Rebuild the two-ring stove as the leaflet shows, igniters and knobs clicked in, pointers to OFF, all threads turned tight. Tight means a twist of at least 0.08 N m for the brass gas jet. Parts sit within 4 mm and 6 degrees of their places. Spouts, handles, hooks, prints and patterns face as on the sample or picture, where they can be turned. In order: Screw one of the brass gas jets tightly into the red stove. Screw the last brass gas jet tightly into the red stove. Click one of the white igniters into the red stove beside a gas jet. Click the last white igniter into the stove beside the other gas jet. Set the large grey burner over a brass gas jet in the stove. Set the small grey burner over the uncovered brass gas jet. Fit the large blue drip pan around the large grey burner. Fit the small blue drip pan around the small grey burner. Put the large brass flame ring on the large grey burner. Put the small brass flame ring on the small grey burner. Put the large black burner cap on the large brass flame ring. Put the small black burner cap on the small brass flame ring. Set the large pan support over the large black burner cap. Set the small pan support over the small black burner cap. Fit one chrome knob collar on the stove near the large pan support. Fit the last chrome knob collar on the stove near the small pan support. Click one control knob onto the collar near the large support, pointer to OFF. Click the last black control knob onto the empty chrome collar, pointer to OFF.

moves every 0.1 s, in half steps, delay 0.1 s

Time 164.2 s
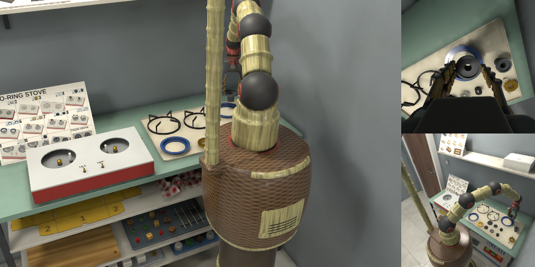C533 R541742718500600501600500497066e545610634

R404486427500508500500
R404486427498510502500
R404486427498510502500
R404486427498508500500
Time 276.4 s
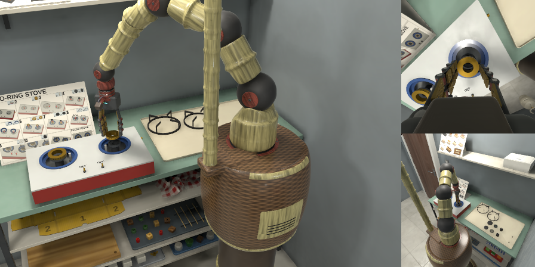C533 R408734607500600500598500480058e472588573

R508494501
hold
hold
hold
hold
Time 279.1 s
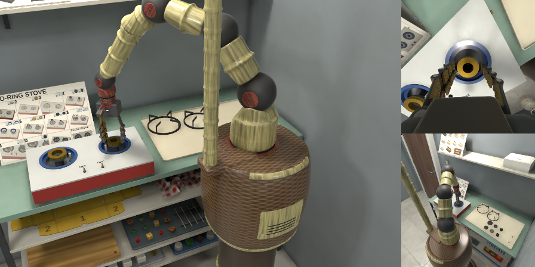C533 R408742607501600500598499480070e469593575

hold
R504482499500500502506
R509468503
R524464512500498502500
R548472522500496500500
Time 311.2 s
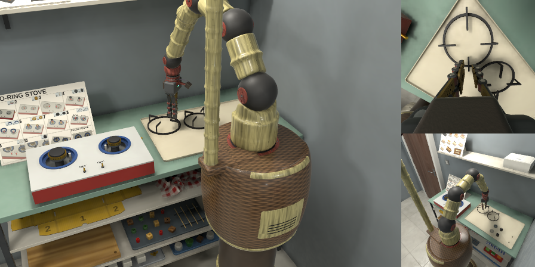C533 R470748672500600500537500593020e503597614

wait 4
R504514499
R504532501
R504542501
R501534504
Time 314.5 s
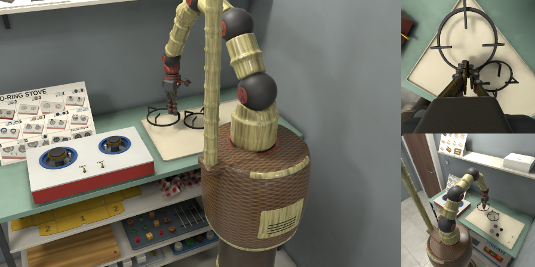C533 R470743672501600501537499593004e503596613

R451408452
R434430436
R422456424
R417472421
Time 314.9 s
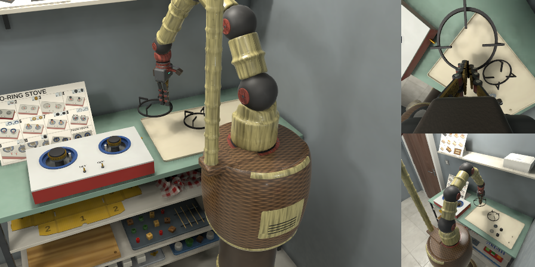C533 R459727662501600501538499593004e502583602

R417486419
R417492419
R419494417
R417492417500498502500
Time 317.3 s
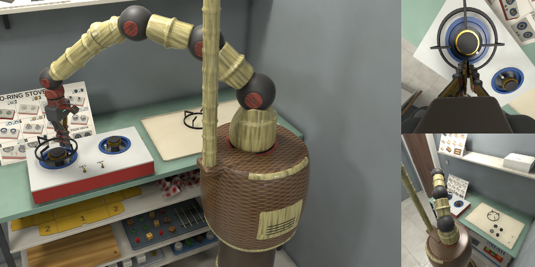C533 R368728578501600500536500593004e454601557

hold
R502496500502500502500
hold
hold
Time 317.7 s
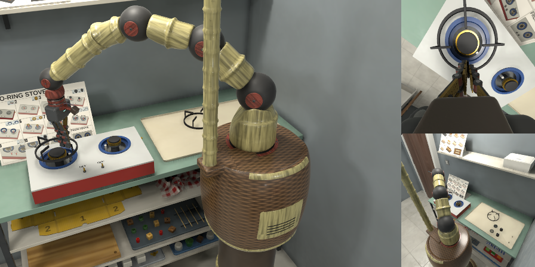C533 R368729578501600500536499593004e454602557

hold
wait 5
R504492499
hold
hold
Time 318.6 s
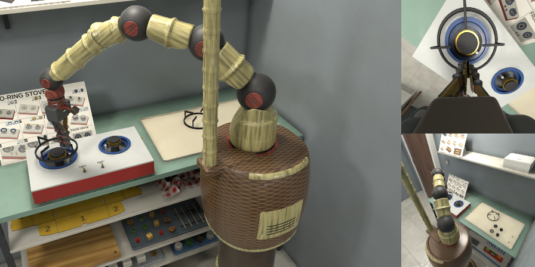C533 R368728578501600501536499593004e454602557

hold
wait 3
R502510500498500502500
R502526498499502504500
R504538499
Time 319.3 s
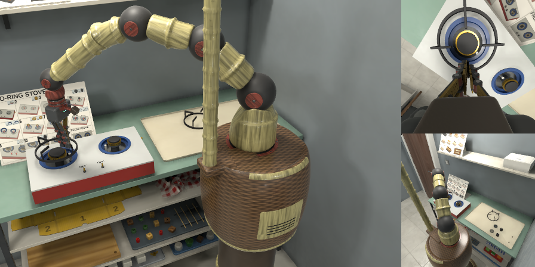C533 R368729578500600500536500593004e454602557

R502532500
R502522500
R504514497
R506508497
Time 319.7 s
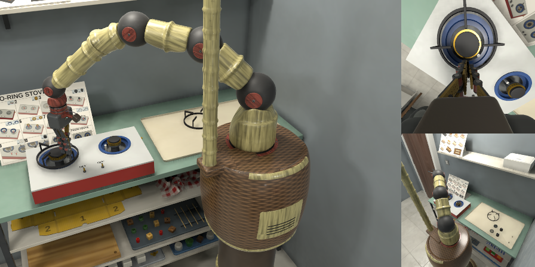C533 R368737578500600500537500593004e452606557

R504504499
hold
R502496500
hold
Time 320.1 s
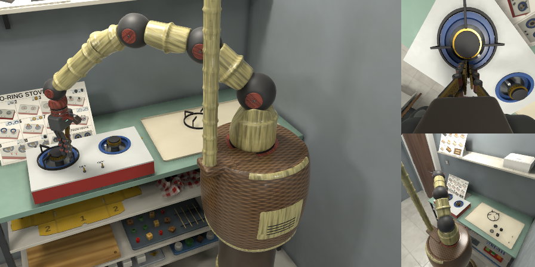C533 R368739578499600500537501593004e452608558

hold
R504496497500500500510
hold
R504496499
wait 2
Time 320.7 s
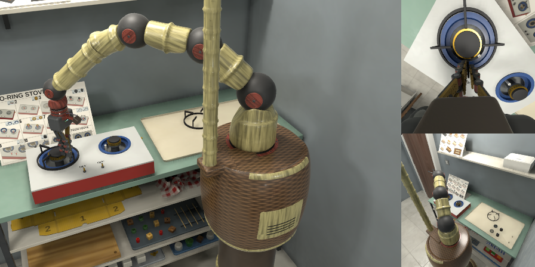C533 R368739578499600500537501593007e452608558

hold
hold
hold
R504480499
R504464499502500500504
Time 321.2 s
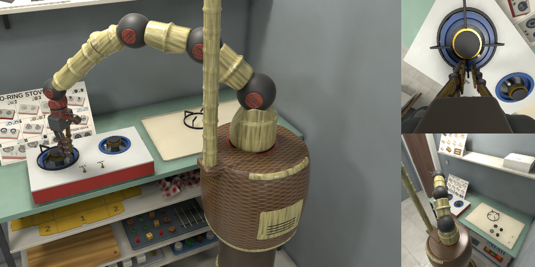C533 R368739578500600500537501593016e452608558

R513454506
R529462515
R551472536
R570484553
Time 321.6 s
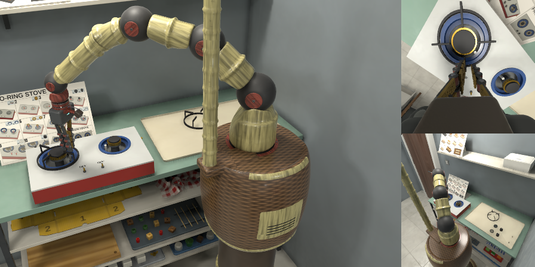C533 R371732580499600501537500593018e455602558

R586494562
R593498565
R595502567500500498500
R595502567
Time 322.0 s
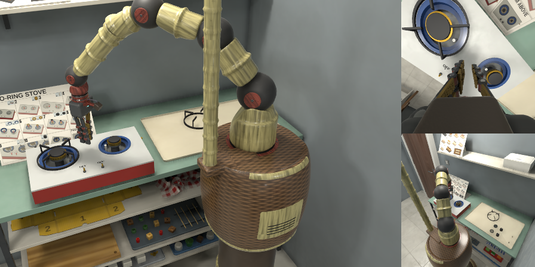C533 R388731593499600500537500593020e463594564

R595504567
R595506567
R595506569
R595504569
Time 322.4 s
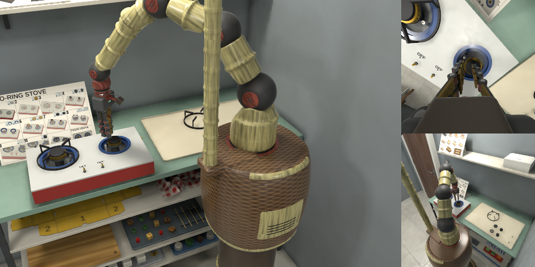C533 R407733607500600500537500593020e471589572

R595504567
R593504567
R595506567
R593504567
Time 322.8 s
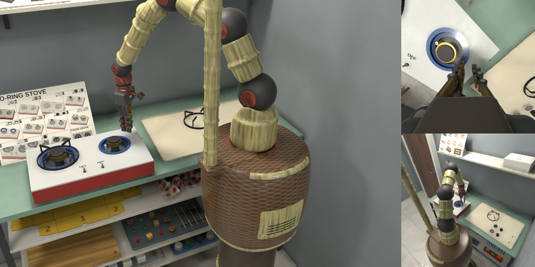C533 R425735621500600500537500593020e480585580

R595506567
R593504569
R593504569
R595506567500498500500
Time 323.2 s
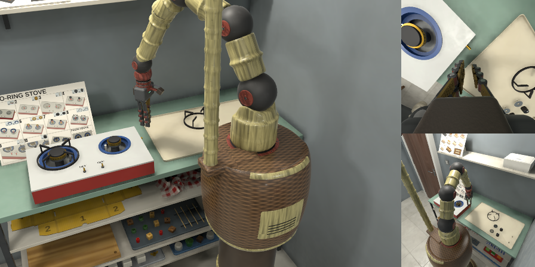C533 R442736633500600500537500593020e489584589

R595506567
R595504567
R593504567
R593504567
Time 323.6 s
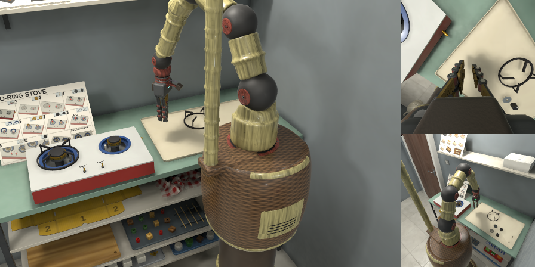C533 R463738648499600499536501593020e499584598

R593506569
R593506569
R595506569
R595506567
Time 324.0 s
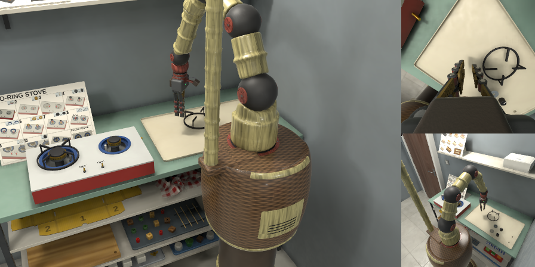C533 R482740662499600499536501593020e509586606

R593506567
R593508567
R588512564
R581516559
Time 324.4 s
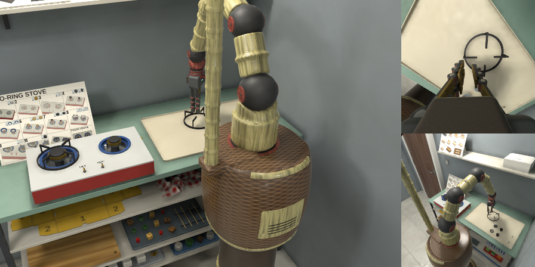C533 R500742676500600499536501593020e520589614

R562520544
R544520529
R521516515
R509510503
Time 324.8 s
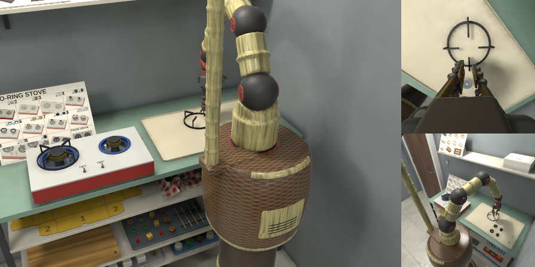C533 R512747685500600499536501593020e527594621

hold
R500498498
Re496502511
hold
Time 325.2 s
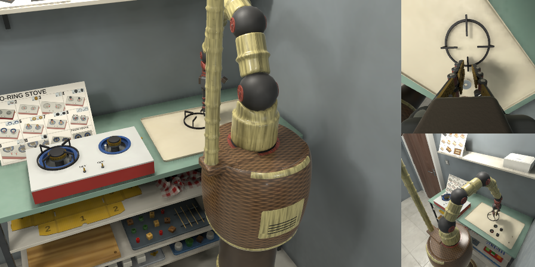C533 R512748685500600500536500593020e527596622

hold
hold
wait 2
R499496496
hold
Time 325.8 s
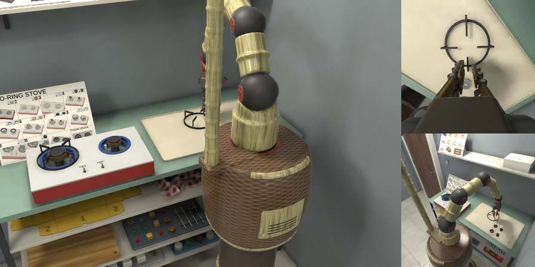C533 R512748685500600500536500593020e527596622

hold
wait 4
R500510498
R502524498
R501536496500502500500
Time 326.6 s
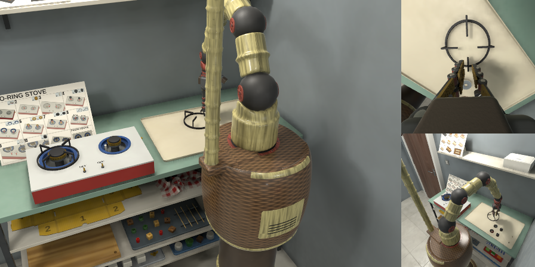C533 R512748685500600500536500593020e527596622

R502532500
R500528498
R502522498
R501514496
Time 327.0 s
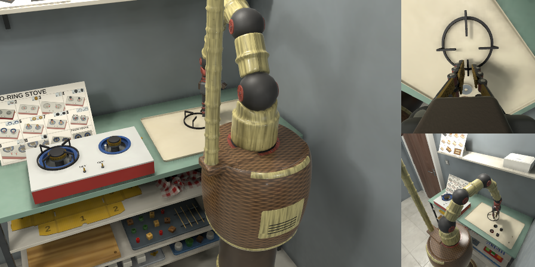C533 R512755685500600500537500593020e526601625

R502508498
hold
hold
hold
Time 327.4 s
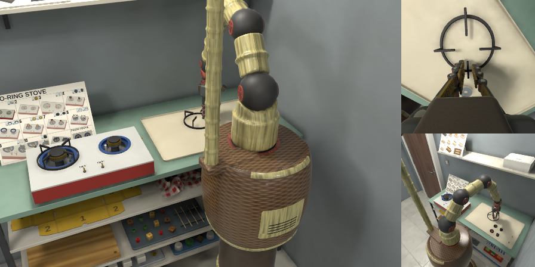C533 R512759685500600500537500593020e526603626

R502496498500500500480
hold
hold
hold
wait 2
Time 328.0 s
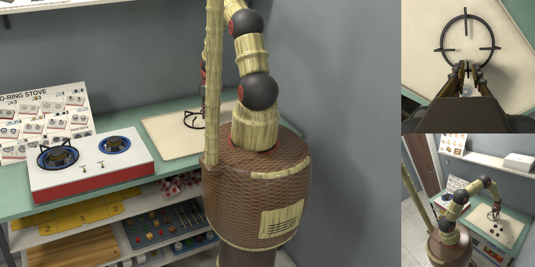C533 R512758685500600500537500593017e526603626

hold
hold
hold
hold
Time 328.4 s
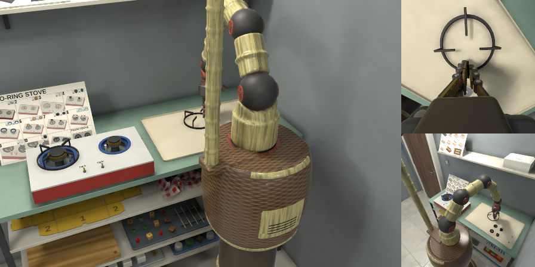C533 R512758685500600500537500593004e526603626

hold
hold
hold
hold
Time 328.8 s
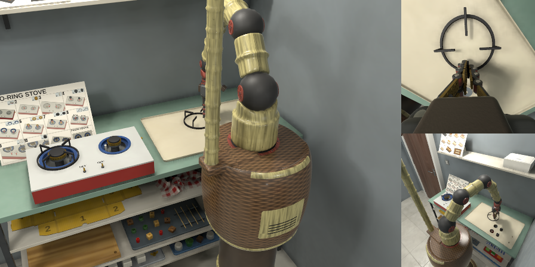C533 R512758685500600500537500593004e526603626

R500480498502500502500
R497464494
R485450486
R470450469
R449452450
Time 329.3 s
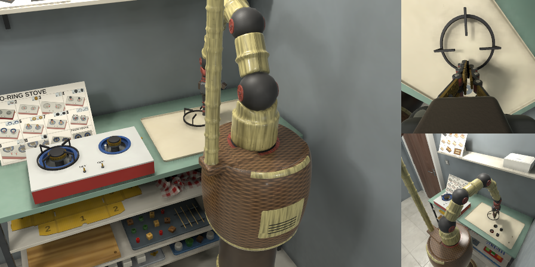C533 R512755684500600501537500593004e526599623

R430456435
R418460425
R416462423
R417466421
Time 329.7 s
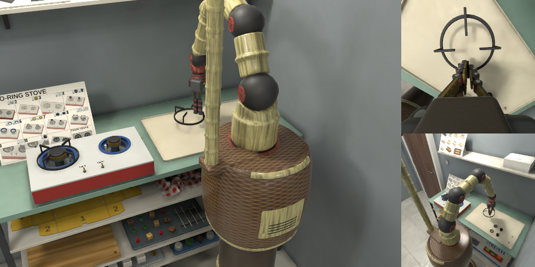C533 R498745672500600501537499593004e519590615

R417468421
R418468423
R418468423
R418466423
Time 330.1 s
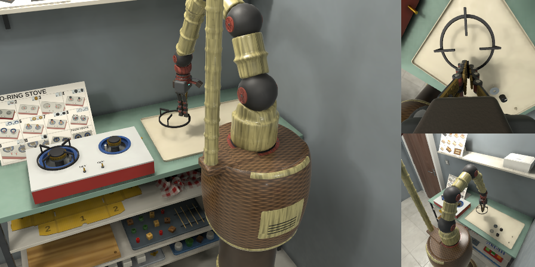C533 R483740658500600501537499593004e509583604

R418468423
R416466423
R418468423498498502500
R416466423
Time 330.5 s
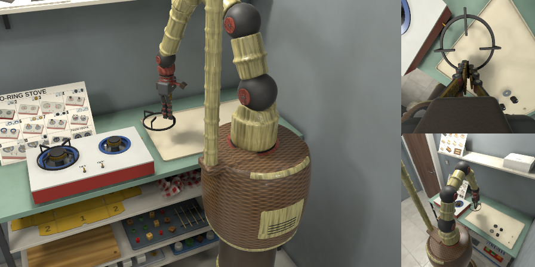C533 R464734641500600501537499593004e501579593

R418468423
R416468423
R418468423
R416468423
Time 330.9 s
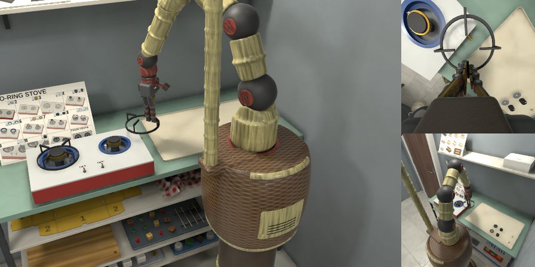C533 R447728626500600501536499593004e494575583

R416472423
R418482425
R425494430
R444508447
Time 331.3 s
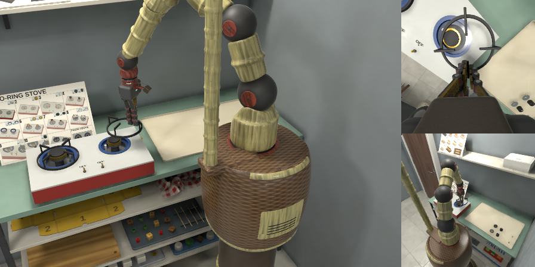C533 R429724610500600501536499593004e487575573

R464518466500498502500
R485518484
R495510495500500502500
hold
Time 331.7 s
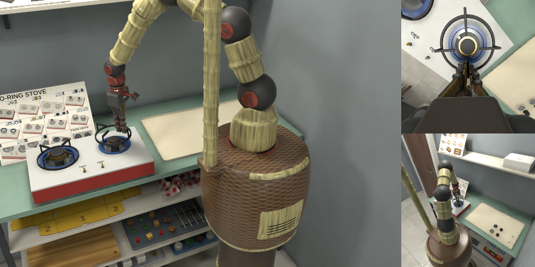C533 R420727602500600501535499594004e481578570

R504498499
hold
hold
hold
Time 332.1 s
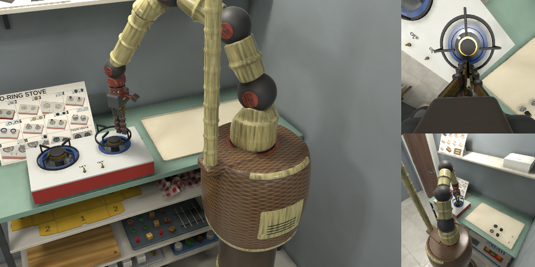C533 R420728602500600501536499593004e481579570

hold
hold
R504494499
hold
R504494499
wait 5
R504510499500502502500
R504528499
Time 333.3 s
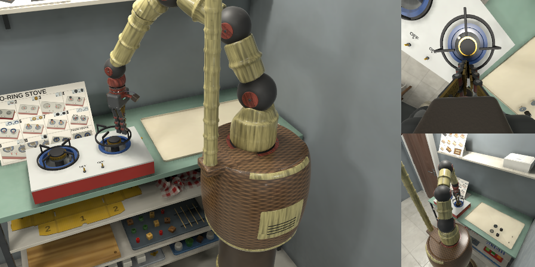C533 R420728603500600501536499593004e481579570

R506540499498502500500
R502536500
R502526500
R504516497
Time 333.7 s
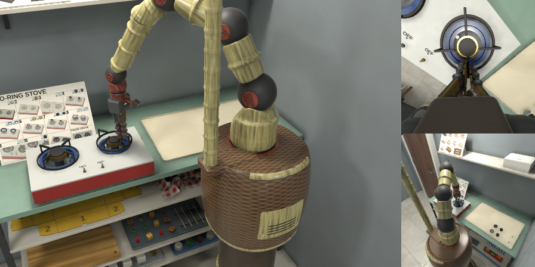C533 R420736603500600499537500593004e478584572

R504508497
R504504497
hold
hold
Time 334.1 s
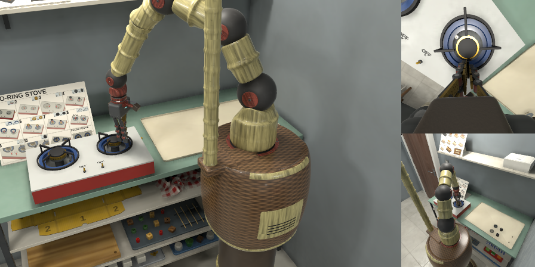C533 R420739602500600500537500593004e476586573

hold
hold
R502496500500500502510
hold
R504496499
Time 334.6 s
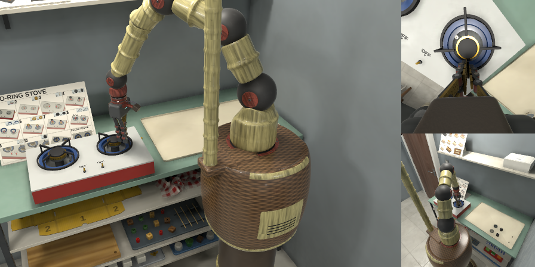C533 R420739603500600500537501593004e476586573

hold
hold
hold
hold
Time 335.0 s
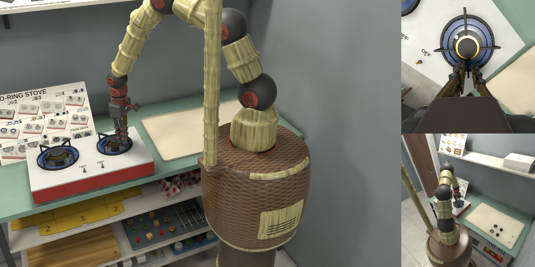C533 R420739603499600500537501593016e476586573

hold
R502478500502500498500
R504460499502500498540
R515446504502500500540
R536450510500502500540
R563462524500502500540
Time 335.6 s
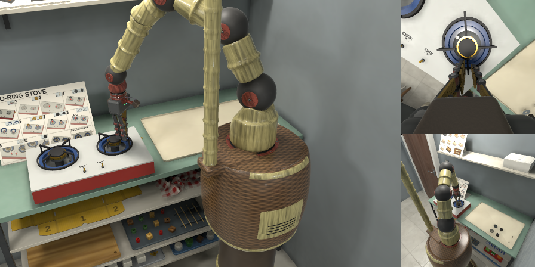C533 R421734603500600501537499593017e479582571

R587478536500504500538
R605494541500506500500
R607504542500510500500
R608512540500510498500
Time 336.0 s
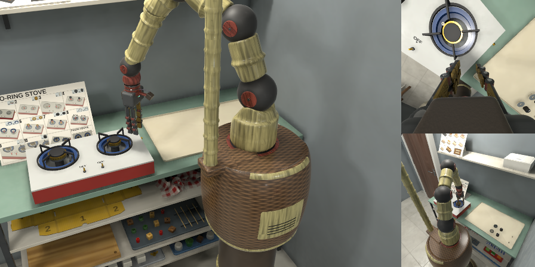C533 R437729609500600501539500592047e489575574

R607512542500510498500
R609514542500510498500
R609514542502510500500
R611514542502510498500
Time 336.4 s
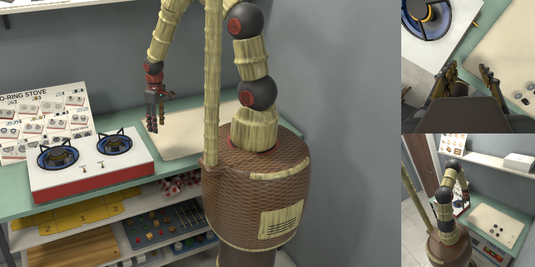C533 R455731617500600500545500589060e499573581

R609514542502510498500
R607514542500512498500
R609516542500512500500
R609514542502510500500
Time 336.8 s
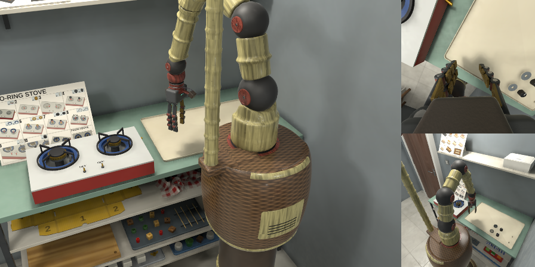C533 R480735626500600500552500585060e509573588

R609514542502510498500
R609514542502510498500
R607514544502510498500
R609514544502510498500
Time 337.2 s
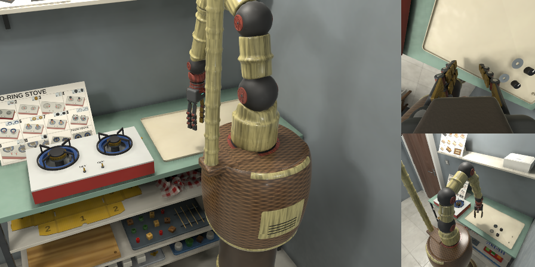C533 R501739635500600500558501581060e520575595

R609516542502510498500
R609518542502510498500
R607518542502510500500
R601520543
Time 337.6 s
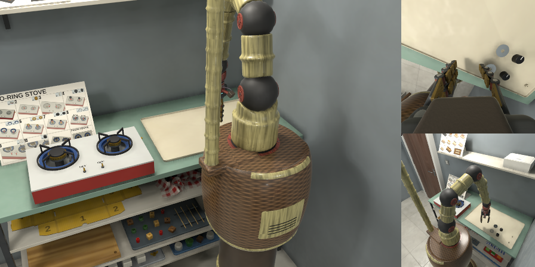C533 R523743643500600500564500577060e532577603

R594524537500504498500
R572526530
R548524520
R524518510
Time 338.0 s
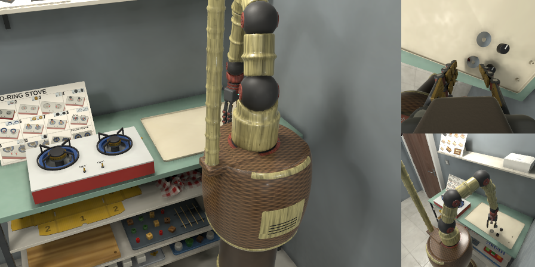C533 R542747651499600499567501575060e544582610

R509512503
hold
hold
R500496498502500500500
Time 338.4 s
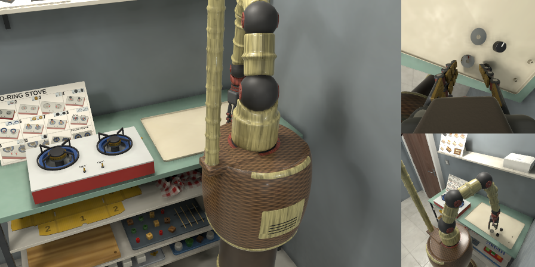C533 R545751652500600499567500575060e546585612

hold
hold
hold
hold
hold
